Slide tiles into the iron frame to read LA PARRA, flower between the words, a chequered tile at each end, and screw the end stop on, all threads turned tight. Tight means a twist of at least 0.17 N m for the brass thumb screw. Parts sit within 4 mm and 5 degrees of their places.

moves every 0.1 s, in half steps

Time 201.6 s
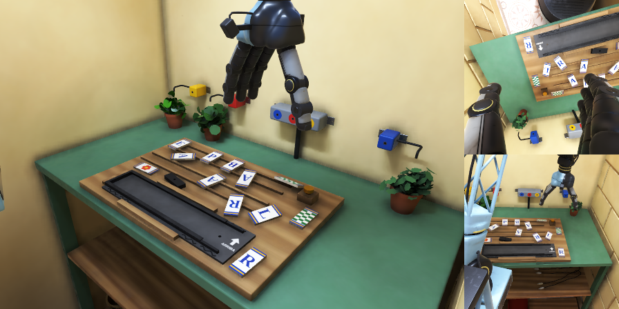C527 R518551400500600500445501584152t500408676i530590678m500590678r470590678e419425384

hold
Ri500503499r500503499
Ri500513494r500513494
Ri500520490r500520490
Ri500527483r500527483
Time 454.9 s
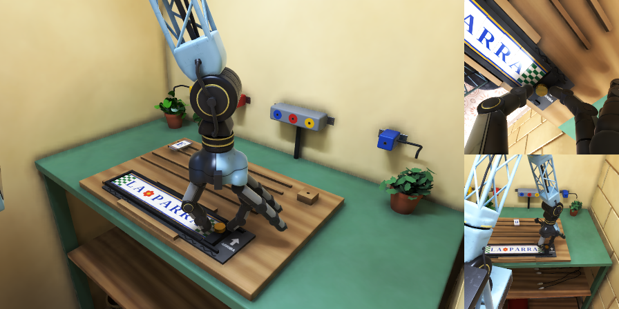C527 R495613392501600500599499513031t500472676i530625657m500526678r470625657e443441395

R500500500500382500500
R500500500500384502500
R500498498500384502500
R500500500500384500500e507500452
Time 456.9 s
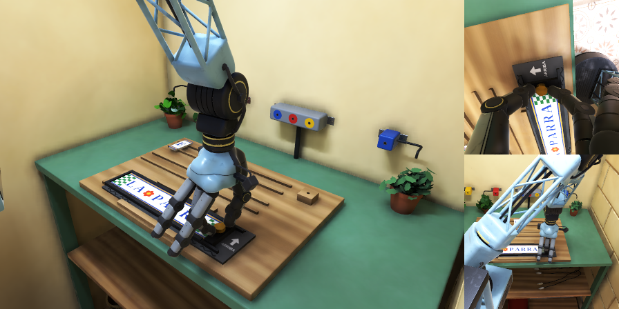C527 R495613392500600499417500444022t500476676i530622660m500521679r470625656e451449343

R500500502500590500500t500504498i500501499m500492497r500496504
R500500500500604500500t500508497i500496503m500486494r500493506
R500500500500610500500t500510496i500492506m500483493r500493506
R500500500500612500500t500511497i500492506r500492506
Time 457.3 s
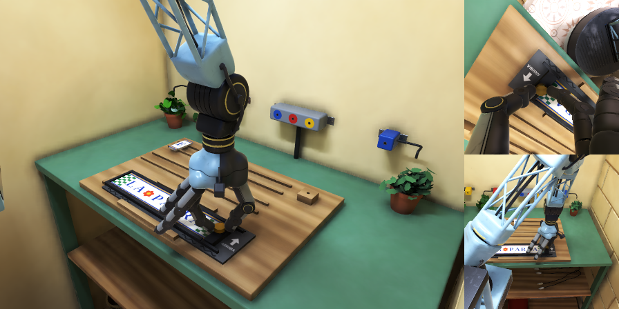C527 R495613392500600500400500510019t500477675i530615665m500519677r470619662e450446353

R500498500500614500500t500510497i500495503r500492506
R500498500500616500500i500499501r500492506
R500498500498616500500i500501499r500492505
R500498500498616500500r500492505
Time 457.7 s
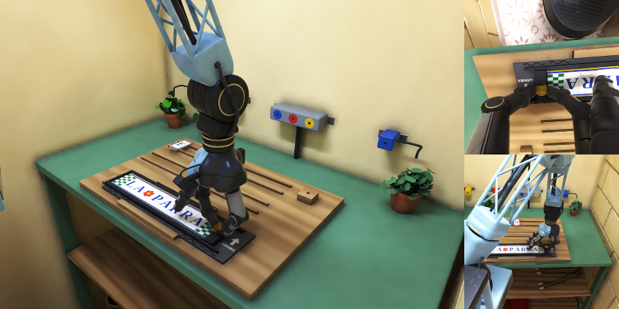C527 R495613392500600500440500580018t500478675i530607671m500520677r470610669e448442365

R500498500500616500500i500501499r500492505
R500498500500616500500r500492504
R500498500500616500500
R500498500498616500500
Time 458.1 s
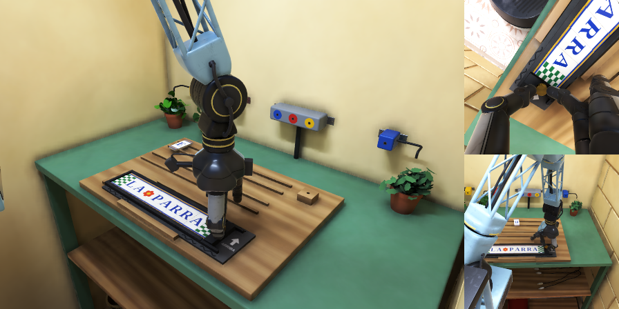C527 R495613392500600500519500598018t500478675i530603673m500520677r470599674e446441376

R500498500498616500500r500495502
R500498500500616500500
R498498500500616500500
R498498500500616500500
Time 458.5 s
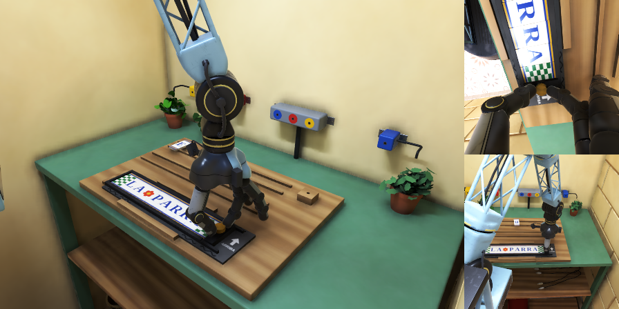C527 R495613392500600500586500552018t500478675i530603673m500520677r470595676e445440386

R498498500500616500500
R498498500500616500500
R498498500498616500500
R498498500498616500500
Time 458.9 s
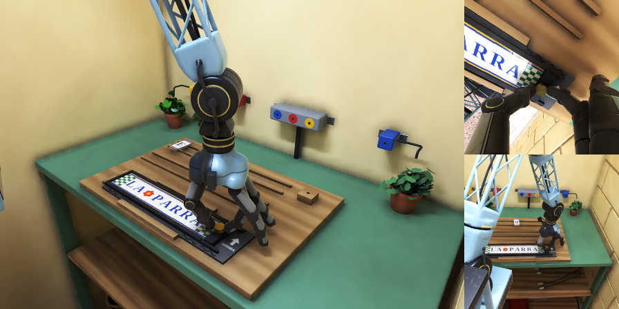C527 R495613392500600500596500471018t500478675i530603673m500520677r470595676e443441397

R498498500500616500500
R498498500500616500500
R500498500500616500500
R500498502498616500500e487518570
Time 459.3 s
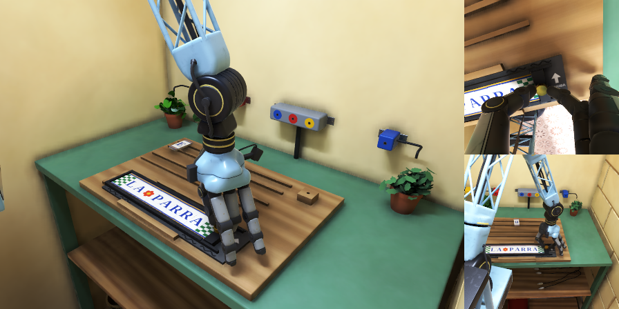C527 R495613392500600500543500410018t500478675i530603674m500520678r470595676e441443408

R498498500498614500500
R498498502498606500500t500506498i500503498m500489496
R500498500500586498500t500501499i500501499m500497499
R500498500500560498500t500499500i500501500m500500499
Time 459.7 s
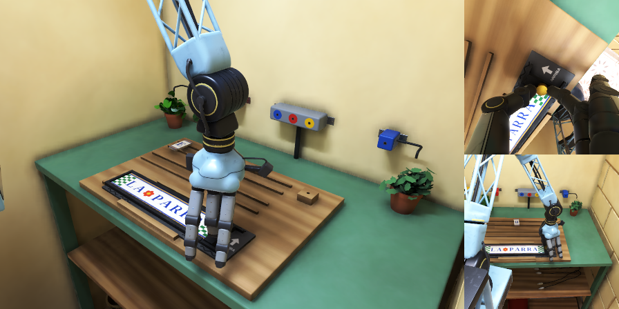C527 R495613392500600500470500405020t500478675i530601674m500521678r470595676e439447420

R500500500500530500500m500500499
Rt500499500
Rt500498500m500501500
Rt500496500i500502499m500503500r500504498
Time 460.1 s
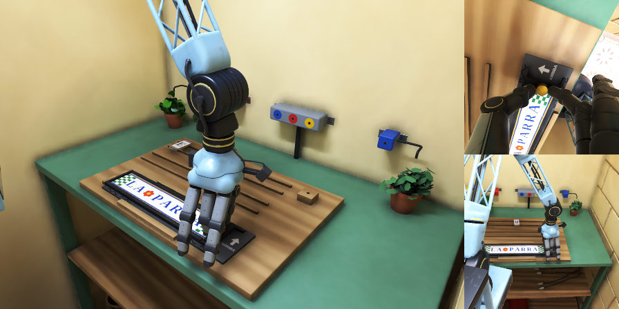C527 R495613392500600500458500409023t500476675i530603673m500522677r470595676e439448422

R498500500498492500500t500497500
R500500498500472500500i500503498r500505498
R500500498500446500500i500510493r500514492
R500498498500418500500t500499500i500508495r500519488
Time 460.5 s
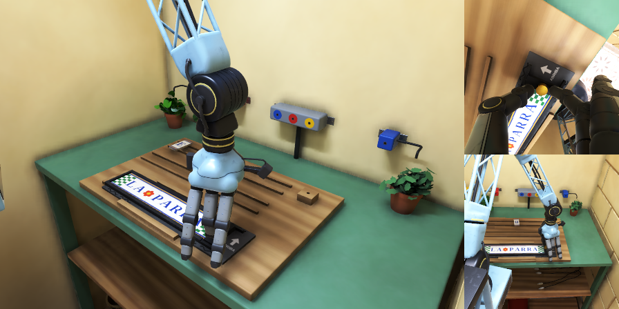C527 R494613392500600500476500403028t500474675i530606672m500525677r470602672e439447419

R500498500500398500500i500514490m500500501r500518488
R500498500500388500500i500508493r500512491
R500500500500386500500i500508494r500508494
R500500500500384500500i500508493r500505496
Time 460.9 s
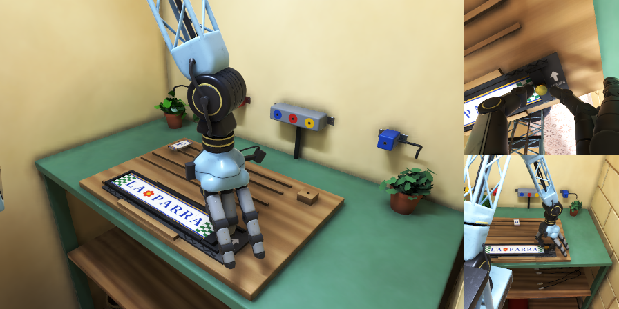C527 R495613392500600499550499413029t500473675i530618662m500525678r470622659e441443408

R498500500500384502500m500499500
R500502498502402502500r500501499
R500506500502428500500m500498500
R500504500502460500500t500504501m500495500
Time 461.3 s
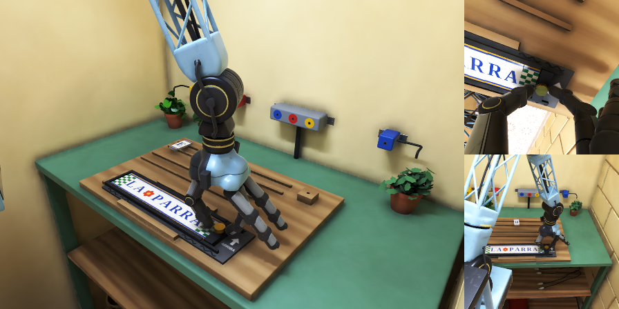C527 R495613392500600500594500466028t500473675i530624657m500524678r470624657e443441398

Rm500494500
Rt500504501m500494500
R500500500500502500500t500505500m500500499
Rt500503499m500494498
